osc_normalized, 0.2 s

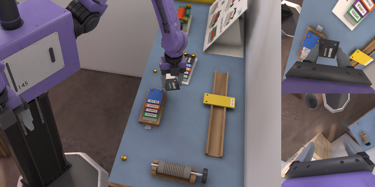R 361 -223 392, 0 0 -100, 0 100 0, 94. L 340 437 89, 1 1 -100, 65 76 1, 57. Base. Camera 905 -367 1018, -47 52 -71, 74 67 0

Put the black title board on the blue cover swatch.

[0.000, 0.000, 0.000, 0.000, 0.000, 0.000, -1.00, -0.116, -0.157, -0.082, -0.001, 0.001, -0.284, 0.00, 0.000, 0.000, 0.000]
